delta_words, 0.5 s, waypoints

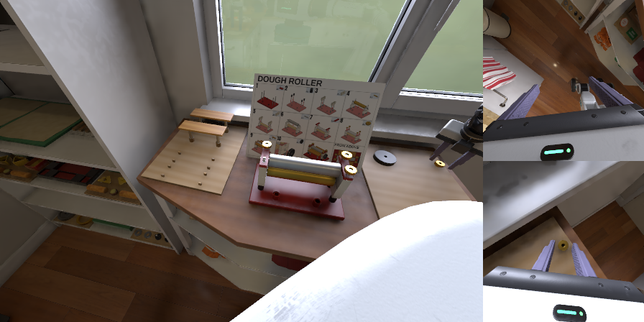R 719 464 464, 34 91 25, 59 0 -81, 44. L -439 300 1, 0 100 0, 80 0 61, 128. Head -30 45. Camera 1363, 0 71 71, 100 0 0

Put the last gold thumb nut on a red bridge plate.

R right 5 down 11 away 3 close 40 E501500
